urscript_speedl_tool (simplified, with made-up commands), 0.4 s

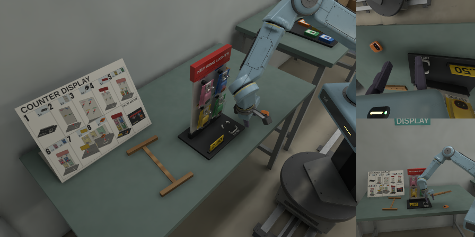R 272 758 742, 26 96 9, -55 23 -81, 52. Base. Camera 850, 0 70 71, 100 0 0

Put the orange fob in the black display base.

speedl(in_tool([-0.012, -0.152, 0.054, -0.02, -0.08, 0.73]), a=5)
rq_move(64)
set_base([0.000, 0.000, 0.000])
